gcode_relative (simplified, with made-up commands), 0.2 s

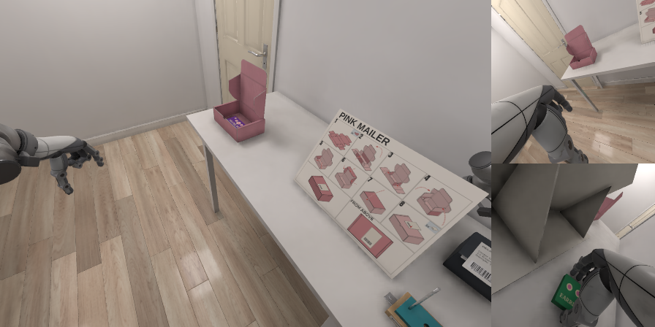R 680 -492 16, 6 -4 -100, 59 81 0, 68, tips 12 9 134, 25 94 135, 6 92 135, -11 93 132. L 504 481 216, 3 0 -100, -99 14 -3, 58, tips 10 0 134, 16 -102 135, 7 -47 80, -11 -44 71. Base. Camera 137 12 645, 73 10 -67, 13 -99 0

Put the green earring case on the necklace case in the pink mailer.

T1 G91 G1 X0.0 Y0.0 Z0.0 A0.0 B0.0 C0.0 S58.6
T1 M100 (thumb) 0.3 2.0 0.0
T1 M100 (index) 0.0 -2.3 -0.2
T1 M100 (middle) 0.0 -3.2 0.0
T1 M100 (ring) 0.0 -3.2 0.0
